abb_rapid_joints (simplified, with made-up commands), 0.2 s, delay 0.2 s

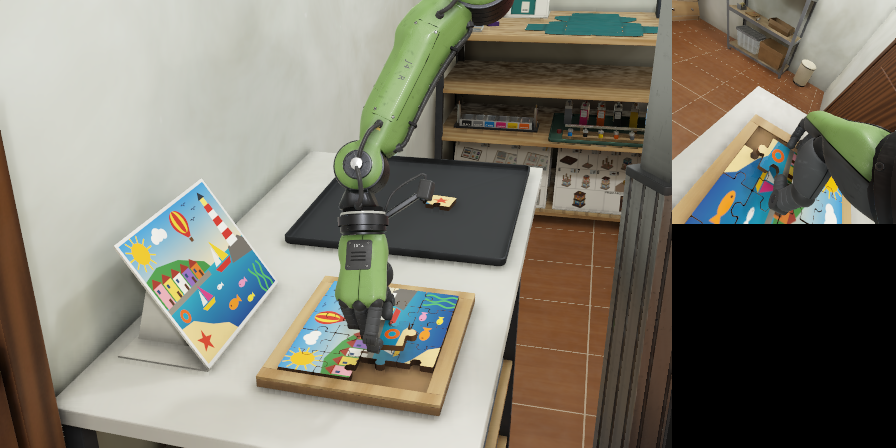R joints -59 67 54 28 98, 95 -658 58, -7 20 -98, 85 -49 -17, 27, tips 16 18 107, 16 77 108, 7 45 63, -11 43 56. Torso joints 854. Base. Camera 964 -942 623, -89 23 -40, 26 96 -3
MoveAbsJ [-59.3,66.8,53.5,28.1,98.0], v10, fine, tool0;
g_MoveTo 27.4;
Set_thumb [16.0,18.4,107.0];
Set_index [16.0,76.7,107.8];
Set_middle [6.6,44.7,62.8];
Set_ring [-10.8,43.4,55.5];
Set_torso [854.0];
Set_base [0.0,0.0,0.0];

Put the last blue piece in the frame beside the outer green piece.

MoveAbsJ [-58.0,66.5,53.3,26.1,97.0], v40, fine, tool0;
g_MoveTo 12.4;
Set_thumb [15.6,27.0,104.2];
Set_index [17.3,67.0,104.7];
Set_middle [6.6,44.8,62.7];
Set_ring [-10.8,43.5,55.6];
